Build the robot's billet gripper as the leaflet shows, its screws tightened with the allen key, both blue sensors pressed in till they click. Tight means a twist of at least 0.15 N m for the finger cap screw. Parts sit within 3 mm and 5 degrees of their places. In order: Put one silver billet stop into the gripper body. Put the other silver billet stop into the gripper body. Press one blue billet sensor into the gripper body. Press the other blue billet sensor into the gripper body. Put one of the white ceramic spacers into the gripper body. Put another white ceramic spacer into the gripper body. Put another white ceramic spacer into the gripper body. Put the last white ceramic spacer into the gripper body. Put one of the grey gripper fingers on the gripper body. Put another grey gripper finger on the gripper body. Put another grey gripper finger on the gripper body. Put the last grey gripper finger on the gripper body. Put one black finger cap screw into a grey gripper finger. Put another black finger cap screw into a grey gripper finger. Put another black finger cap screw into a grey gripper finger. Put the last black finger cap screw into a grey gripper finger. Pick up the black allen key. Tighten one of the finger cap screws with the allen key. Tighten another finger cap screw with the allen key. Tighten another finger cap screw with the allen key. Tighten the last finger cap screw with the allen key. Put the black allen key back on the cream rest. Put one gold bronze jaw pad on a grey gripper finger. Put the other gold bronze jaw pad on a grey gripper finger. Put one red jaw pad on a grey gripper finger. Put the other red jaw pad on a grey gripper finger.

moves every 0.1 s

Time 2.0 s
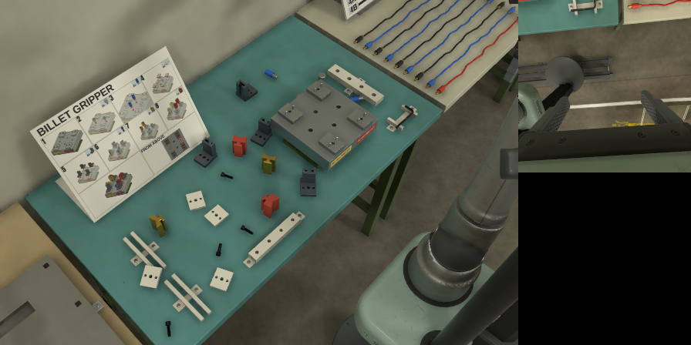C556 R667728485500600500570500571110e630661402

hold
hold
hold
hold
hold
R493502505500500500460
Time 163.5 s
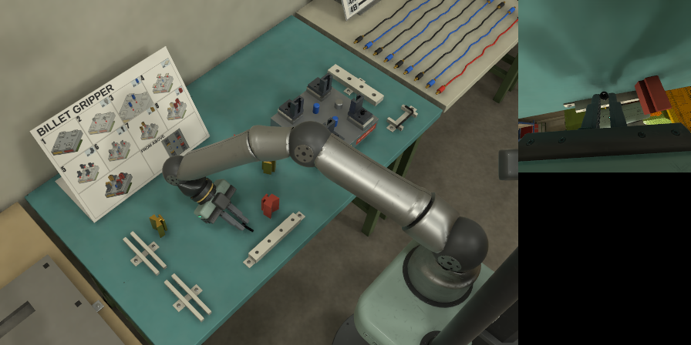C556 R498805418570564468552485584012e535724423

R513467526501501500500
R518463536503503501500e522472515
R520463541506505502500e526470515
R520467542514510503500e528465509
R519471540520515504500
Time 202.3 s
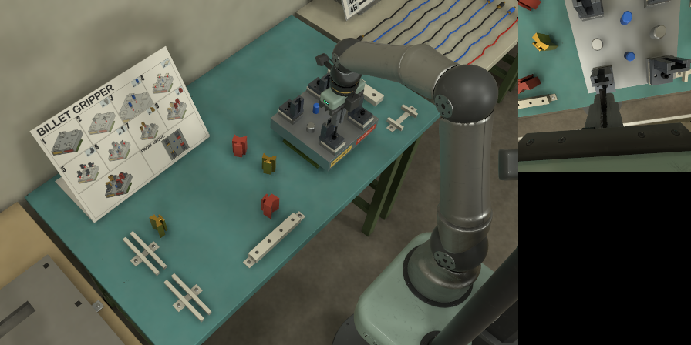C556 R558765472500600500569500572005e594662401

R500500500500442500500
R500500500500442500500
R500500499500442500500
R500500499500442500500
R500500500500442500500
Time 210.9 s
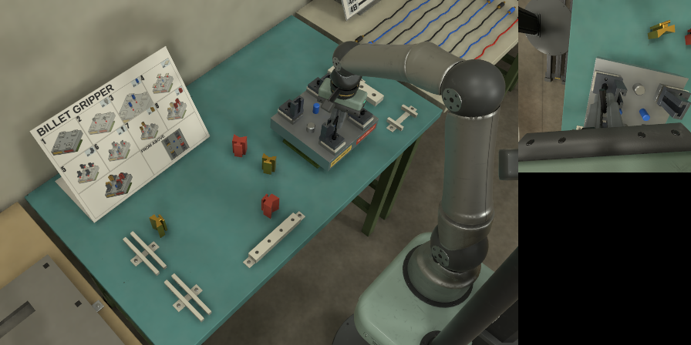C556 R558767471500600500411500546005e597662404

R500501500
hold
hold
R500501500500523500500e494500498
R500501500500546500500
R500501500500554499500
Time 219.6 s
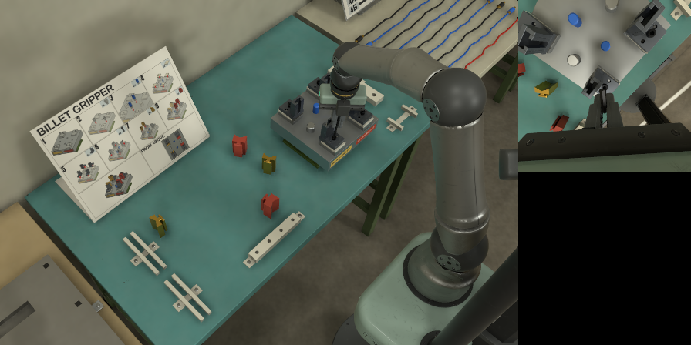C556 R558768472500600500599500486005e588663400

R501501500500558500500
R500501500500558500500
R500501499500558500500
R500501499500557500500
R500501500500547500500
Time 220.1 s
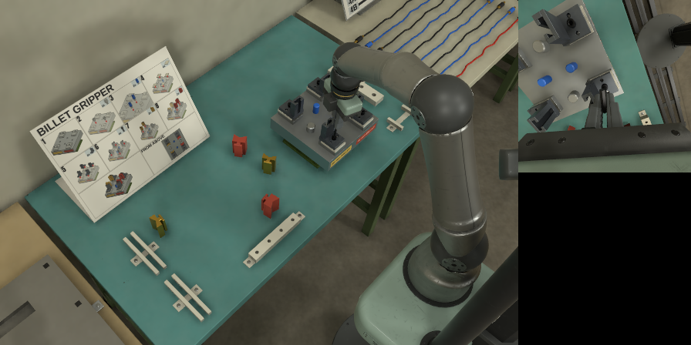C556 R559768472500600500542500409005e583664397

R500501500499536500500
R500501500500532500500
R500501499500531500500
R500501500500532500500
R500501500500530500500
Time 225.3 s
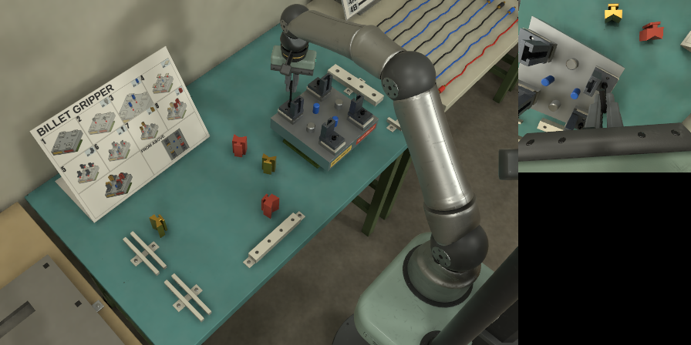C556 R529765500500600500402500519005e578680428

hold
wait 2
R500501500
R500503501
R500503500
R500501499
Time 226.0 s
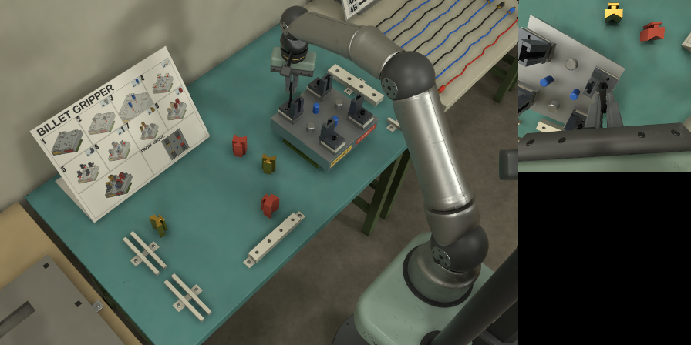C556 R529766500500600500402500519005e578680429

hold
R501500500
R501502500
R500503500
hold
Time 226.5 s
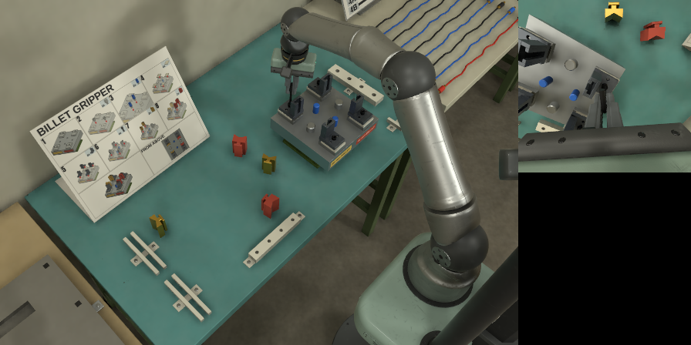C556 R529767500499600500402499519005e578680429

R500501500
hold
hold
R500501500500523500500
R499501500499546500500
R499501500499554500500
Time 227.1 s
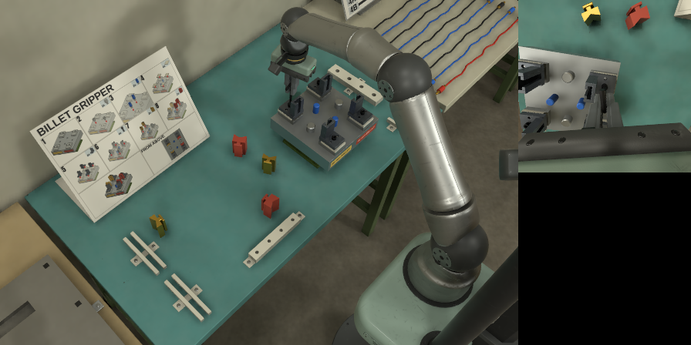C556 R529767500499600499420500560005e576681428

R499501500500557500500
R500501500500558500500e485502491
R500501500500558500500
R500501500500558499500
R500501501500558500500
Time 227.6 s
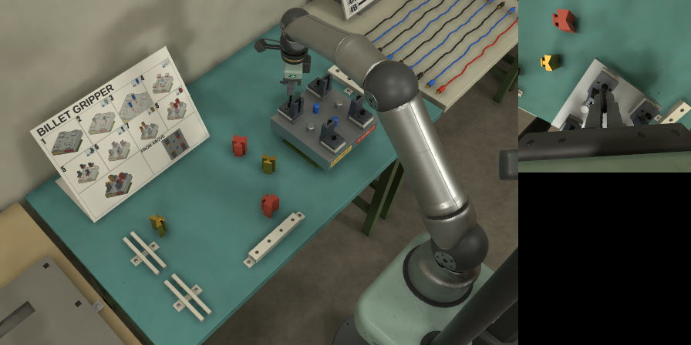C556 R529767501499600501518500598005e569681423

R500501501499558500500
R500501501500559500500
R500501500500559500500
R501501500500558500500
R501501500500558500500e484507492
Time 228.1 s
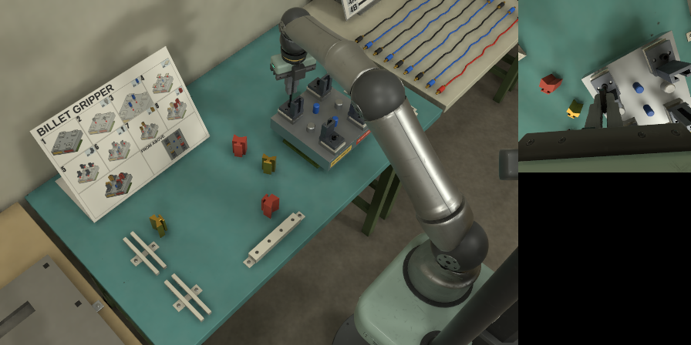C556 R529767501500600500596500526005e563684420

R501501500500558499500
R500501500500558499500
R501501500500558500500
R501501499500558500500
R501501499500558500500
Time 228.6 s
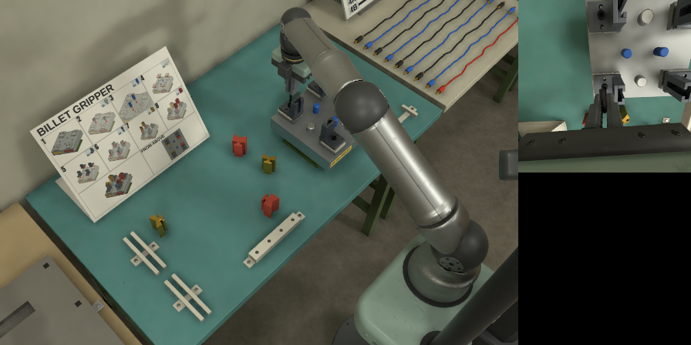C556 R529767501500600500566500425005e556688416

R500501499500558500500e484511493
R500501499500558500500
R500501499500558499500
R500501499500558500500
R500501499500558500500
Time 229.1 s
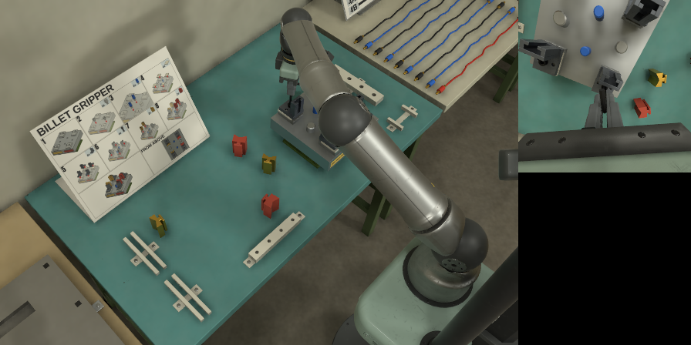C556 R530767500500600500462500408005e548693413

R500501499499556500500e486514496
R500501500499546499500
R500501500500532499500
R500501499500517500500
hold
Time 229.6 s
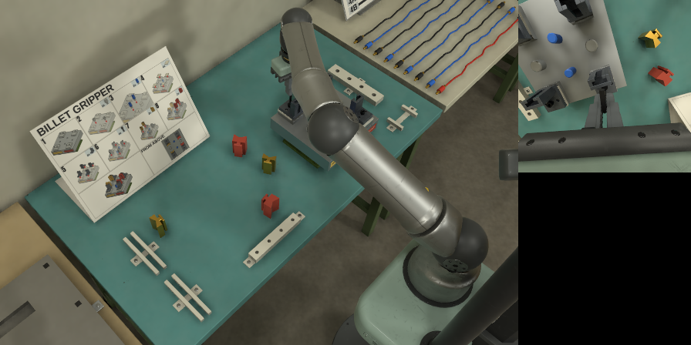C556 R529767500500600500415500448005e543698412

hold
R500496500499497499500
R500492500499490500500
R501493500500471500500
R501497500500452500500
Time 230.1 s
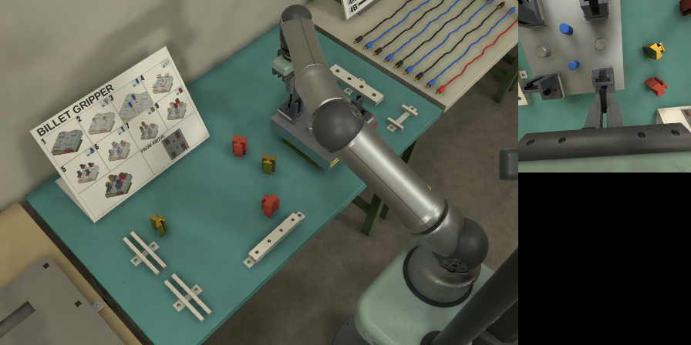C556 R530765500500600499428500431005e545696412

R500499501500444500500
R500499501500442500500e511489504
R500500500500442500500
R500500500500442500500
R500500501500442501500
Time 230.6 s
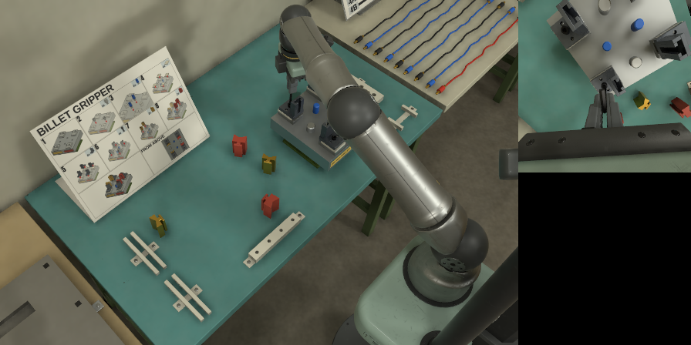C556 R530765501501600500540500408005e552689414

R500500501500442500500e512492506
R500500501500442500500
R499500500500442500500
R500499500500442500500
R499500500500442500500
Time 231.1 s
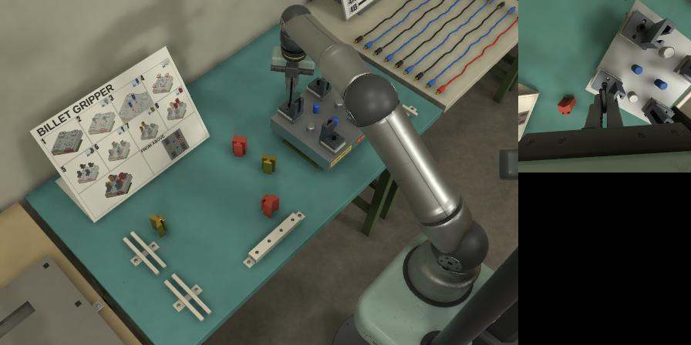C556 R529765501500600501600500495005e560685418

R499500500500442500500e511496506
R500500500500442499500
R500499500500442499500
R500499500500442500500
R500500500500442500500
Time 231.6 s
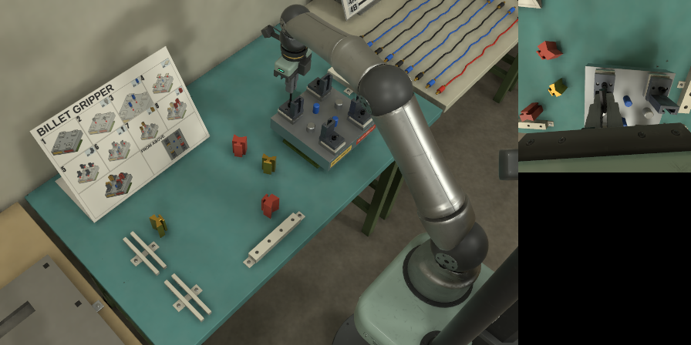C556 R529765501500600500548500588005e567682422

R500500499500442500500
R500500499500442500500
R500500499500442500500e509498506
R500500500500442500500
R500500500500443500500
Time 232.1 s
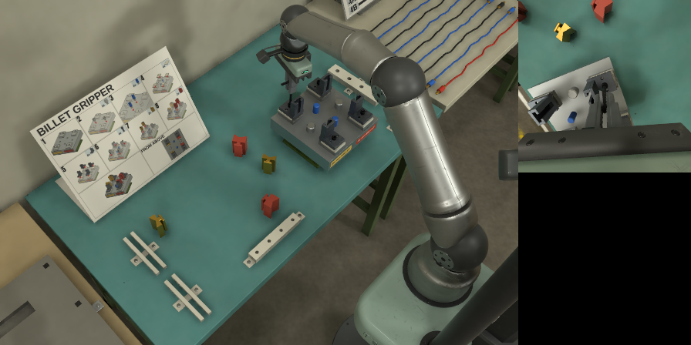C556 R529765500500600500442500582005e573681425

R500500500500448500500
R500501499500456500500
R500502500500474500500
R500503500
R500505500
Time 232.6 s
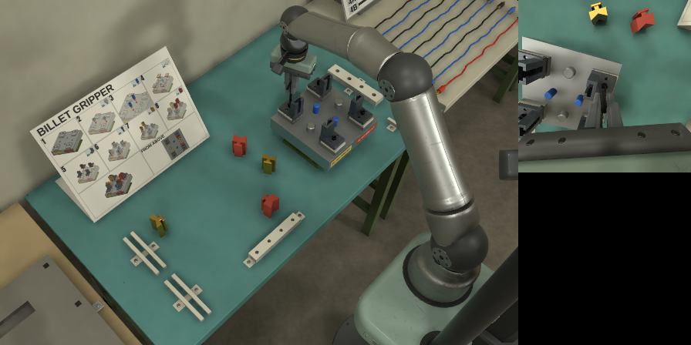C556 R529766500500600499409500541005e577681428

R500506500500500500500
hold
hold
R500501500500523500500
R500501500500546500500
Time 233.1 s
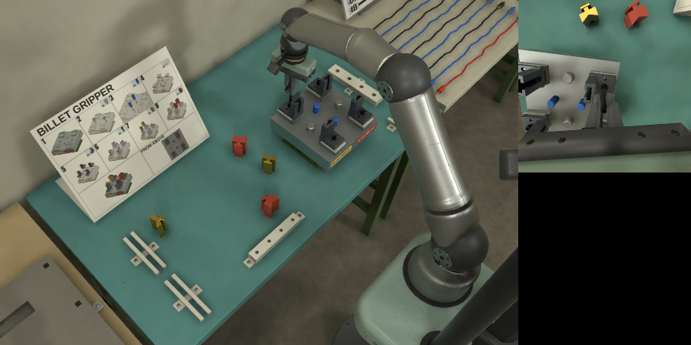C556 R529767500499600500422500562005e576681428

R500501500500555500500e486501491
R500501500500557500500
R500501500500558500500
R500501500500558500500
R500501501499558500500
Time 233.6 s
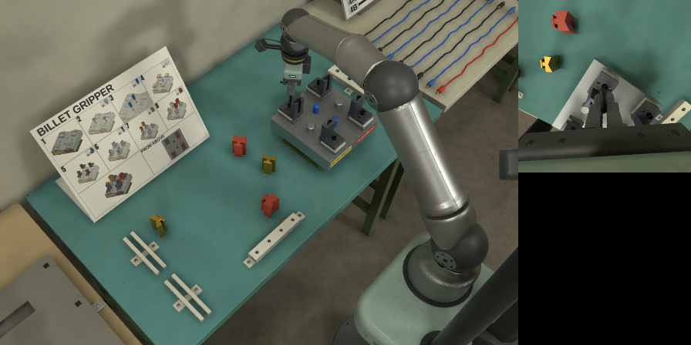C556 R529767501499600501520500598005e569681423

R500501501499558500500
R500501500500558499500
R500501500500558499500e484506492
R501501500500558500500
R501501500500558500500
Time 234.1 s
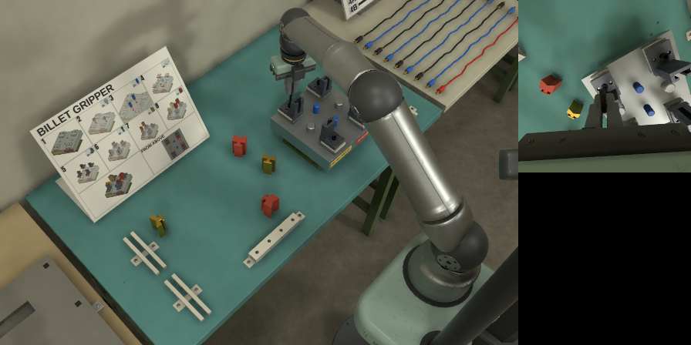C556 R529767501500600501597500525005e562684420

R501501500500558500500
R501501500500558500500
R501501500500558500500e484510493
R501501499500558500500
R500501499500558500500
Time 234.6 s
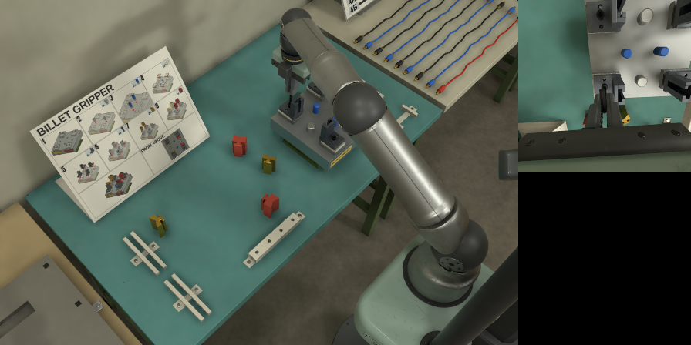C556 R530767501500600501565500424005e555688416

R500501499500558500500
R500501499499558500500
R500501499499558500500e484513495
R500501499500559500500
R500501499500558499500
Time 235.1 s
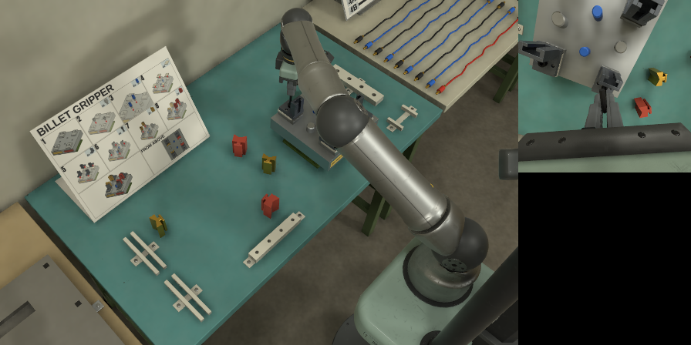C556 R530767500500600500471500404005e547694413

R500501499499557499500
R500501499499553500500
R500501499500532500500
R500501499500511499500
hold
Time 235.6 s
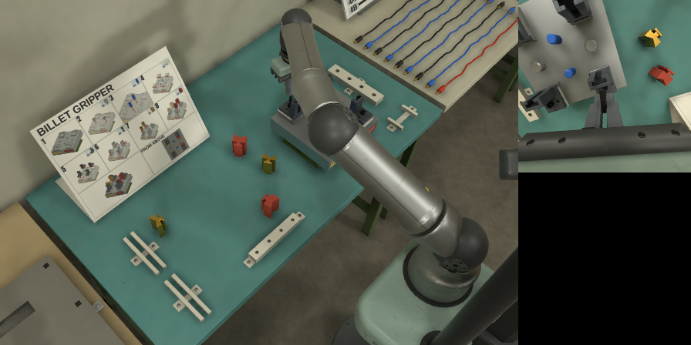C556 R529767500500600500414500449005e543698411

hold
R500496500499497500500
R500492500499490500500
R501492500500471500500e506493501
R501497500500452500500e509491502
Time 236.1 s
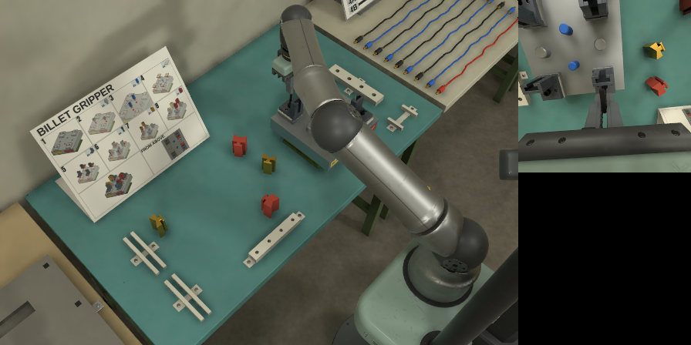C556 R530765500501600499427500431005e545696412

R500500501500443500500
R500500501500442501500
R500499501500442500500
R500500501500442500500e511491505
R500500500500442500500
